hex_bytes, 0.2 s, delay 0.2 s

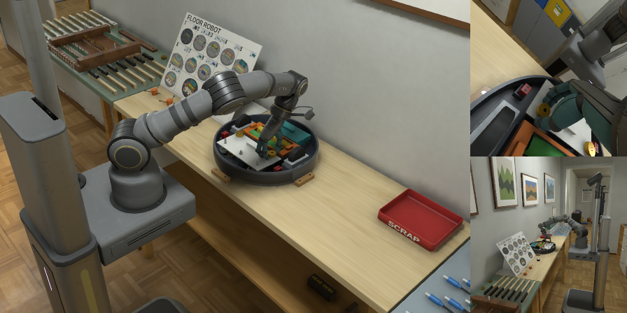R 114 851 1191, 12 99 8, -81 15 -56, 30, tips 13 18 105, 20 61 106, 5 60 105. Base. Camera 922, 0 59 81, 100 -1 0

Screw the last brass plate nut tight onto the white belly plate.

7FE7FD7FC8028409B4C747F37DB8018017C67FB8007CD800800800800
